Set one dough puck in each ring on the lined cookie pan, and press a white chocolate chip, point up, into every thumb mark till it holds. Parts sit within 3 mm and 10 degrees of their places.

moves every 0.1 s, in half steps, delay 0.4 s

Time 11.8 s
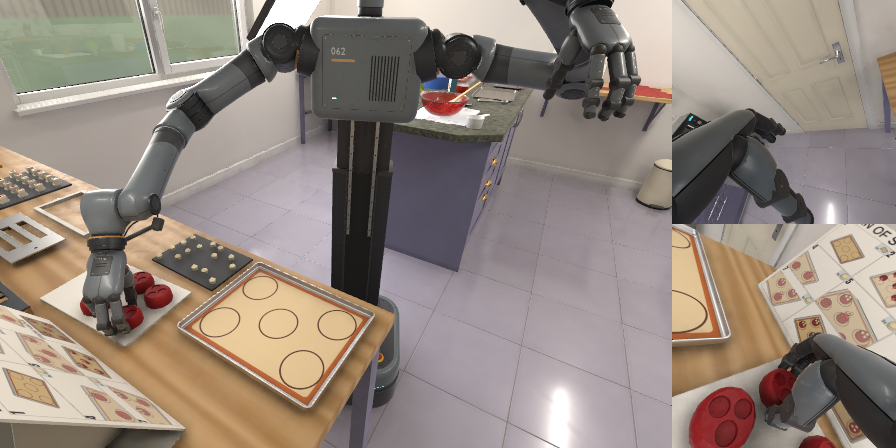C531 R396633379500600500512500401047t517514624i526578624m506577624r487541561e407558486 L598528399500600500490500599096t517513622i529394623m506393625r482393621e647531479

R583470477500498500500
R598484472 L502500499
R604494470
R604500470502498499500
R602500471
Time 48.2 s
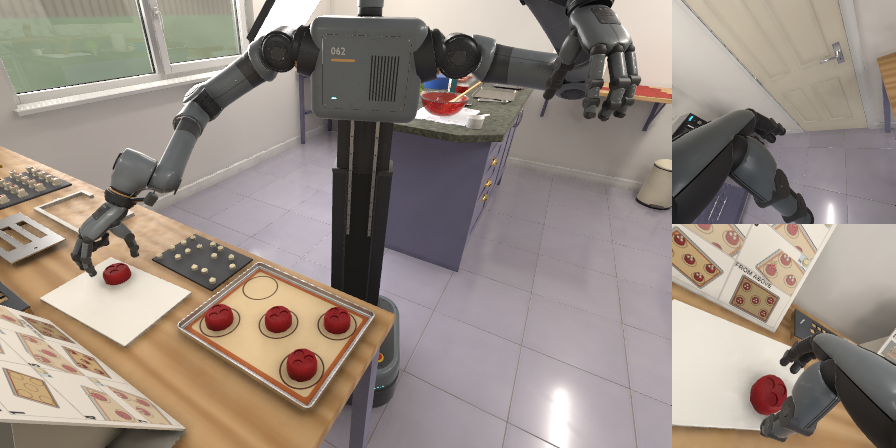C531 R374624414500600500426500433074t516501623i528592625m506592625r487541566e405561519 L598528399500600500490500599096t517513622i529394623m506393625r482393621e647531479

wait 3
R497512499t501506500i500496500m500495500
R495524497
R497530497t500506500i500496500m500495500
R497530499t500505500i500496500m500495500
R498526501t500505500i500496500m500495500
R500518500t500505500i500496500m500495500
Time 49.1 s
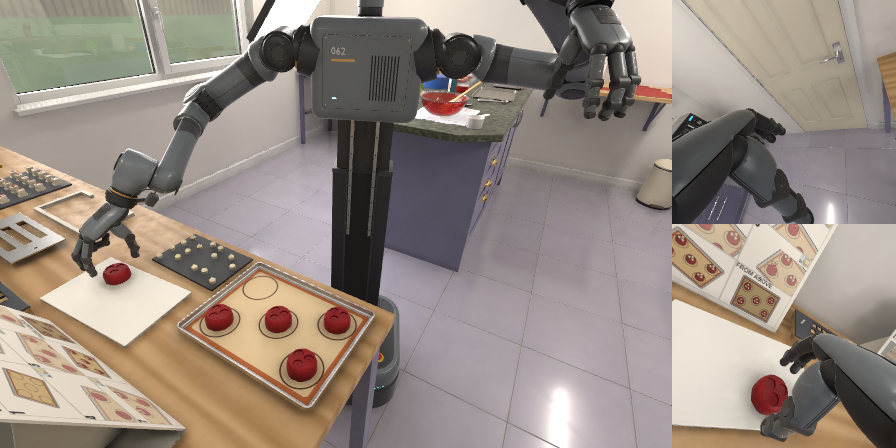C531 R374625413500600500426500433072t516503623i528591625m506591625r487541566e406562519 L598528399500600500490500599096t517513622i529394623m506393625r482393621e647531479

R500510500t500504500i500496500m500495500
Rt500504500i500496500m500495500
Rt500499500i500495500m500498500
Ri500495500m500500499
Ri500495500
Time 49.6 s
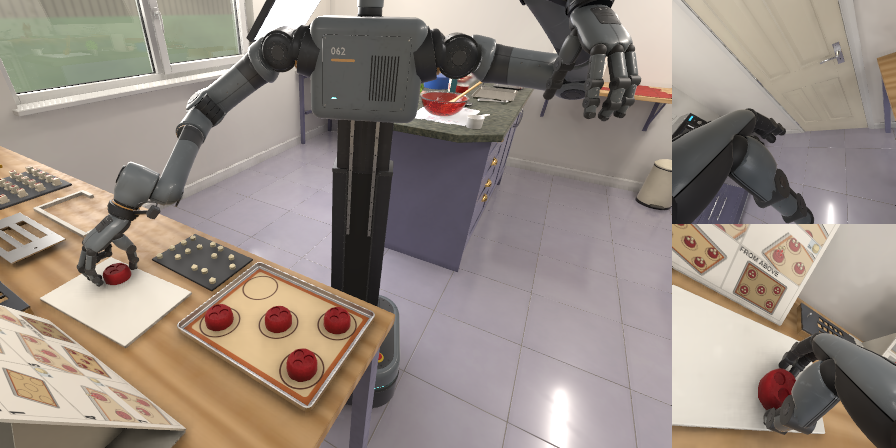C531 R373633413500600500426500433056t517511623i527584625m506582625r487541566e407565517 L598528399500600500490500599096t517513622i529394623m506393625r482393621e647531479

Rt500504500i500499500m500498500
Rt500508500m500496500r500500497
Rm500497500
Ri500498500m500497500r500500497
Rr500500497
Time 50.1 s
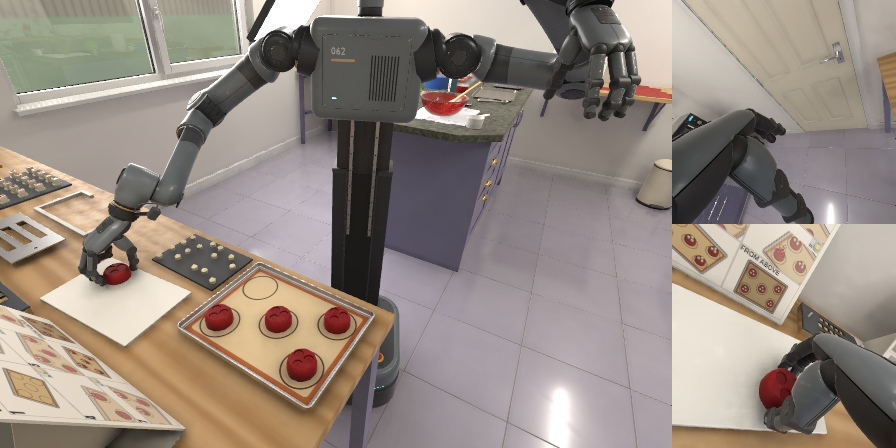C531 R373633413500600500426500433052t517511623i526578625m506580624r487541566e408565517 L598528399500600500490500599096t517513622i529394623m506393625r482393621e647531479

Ri500497499m500496499r500500497
R500498500
R500490500
R502476499500498500500t501505500i500498500r500501499
R510458499500488500500
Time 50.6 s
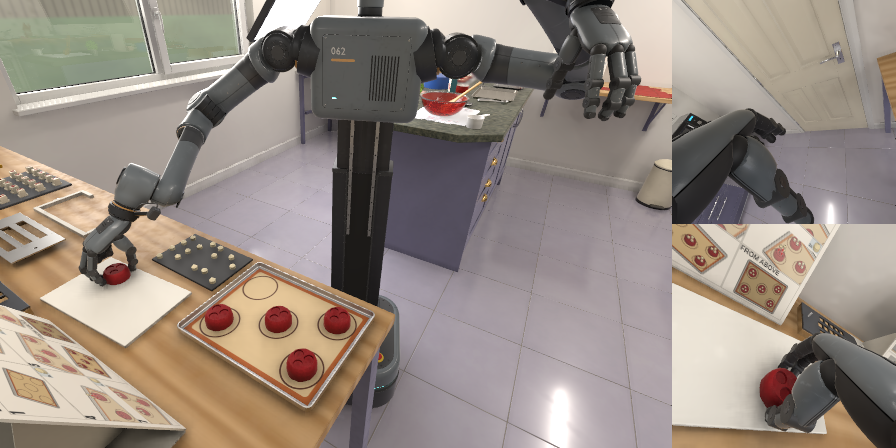C531 R373633413500600500426500433049t517514624i526579625m506578625r487541562e408565517 L598528399500600500490500599096t517513622i529394623m506393625r482393621e647531479

R523448501500476500500
R554456499500468500500e480462523
R587470495500464500500e485470520
R603486493500462500500t500505499i500497500m500496500
R608494494500462500500
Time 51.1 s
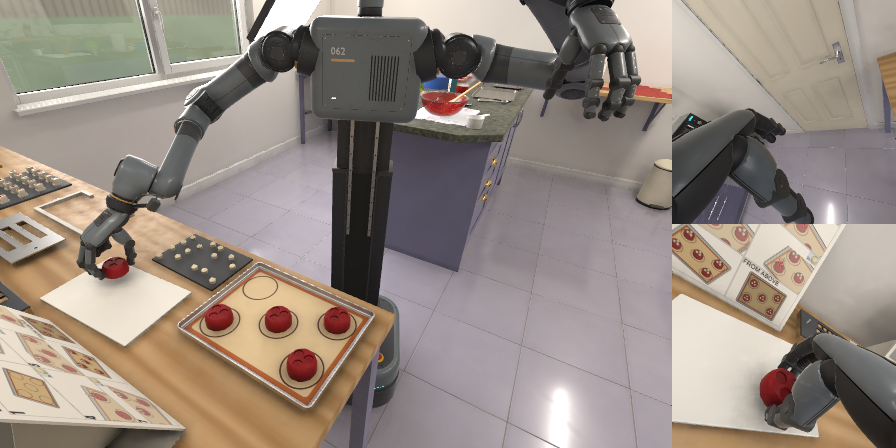C531 R375627413500600500430500429047t517514624i526578624m506578624r487542560e406563518 L598528399500600500490500599096t517513622i529394623m506393625r482393621e647531479

R609500494499462498500
R607500492499462498500
R605500493500462500500
R607498492500462500500
R609498494499462498500
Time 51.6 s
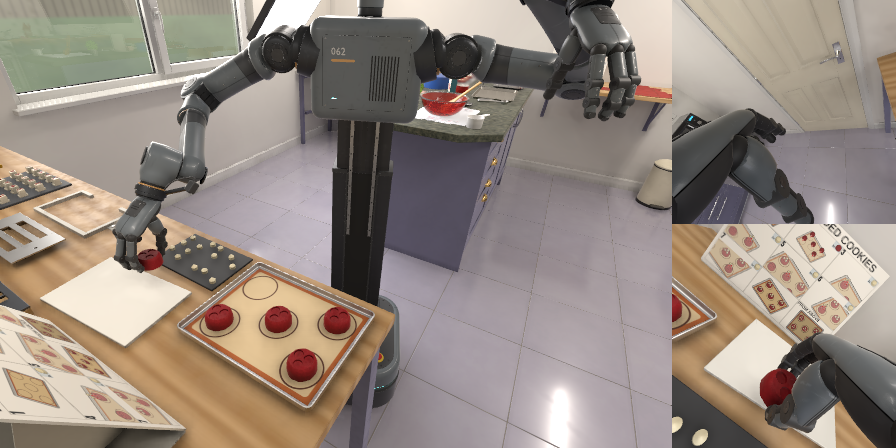C531 R399621411499600500458499409046t517515623i526577625m506577625r487542560e403557523 L598528399500600500490500599096t517513622i529394623m506393625r482393621e647531479

R608498494499464498500
R606500495499464498500e500506468
R605500493500462500500
R603506494500462500500
R595514494501464497500t500506500i500497500m500497499
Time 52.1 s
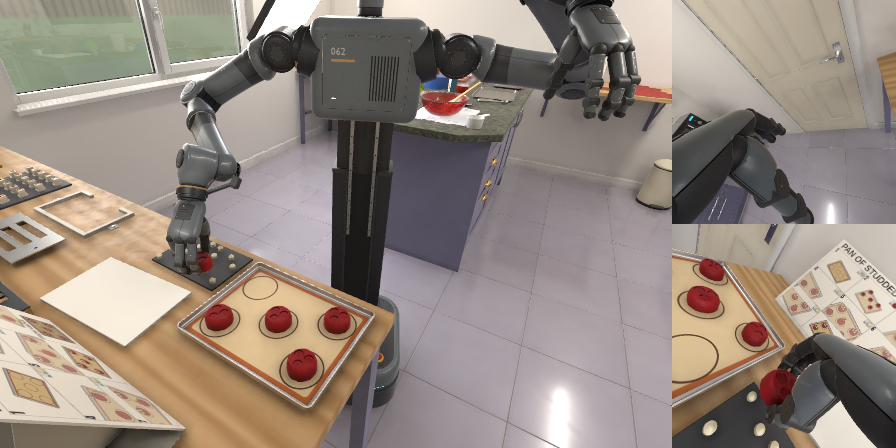C531 R428621409499600500492499400045t517515623i526577625m506576625r487542560e404558520 L598528399500600500490500599096t517513622i529394623m506393625r482393621e648531479

R572526495501470497500
R546534498499476498500
R519530500
R504518501500496500500
R500510500
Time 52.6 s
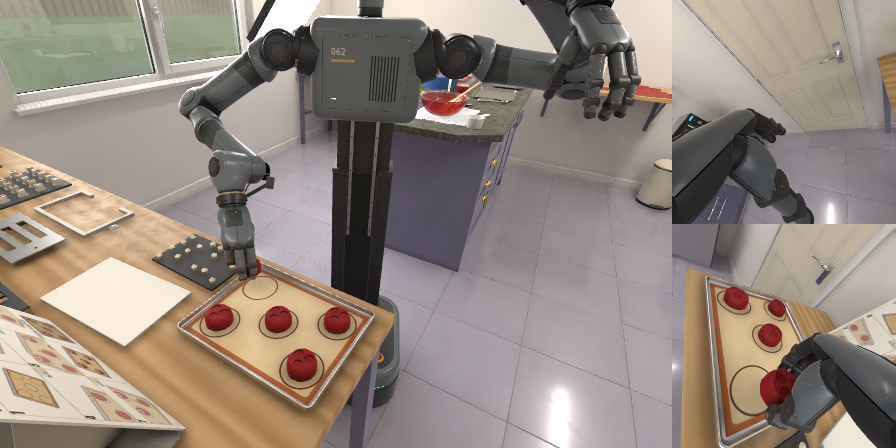C531 R455624407500600500526500403044t517515624i526577625m506576625r487542560e405562510 L598528399500600500490500599096t517513622i529394623m506393625r482393621e647532479

R500502500
hold
hold
R497508499
R496516499499498498500
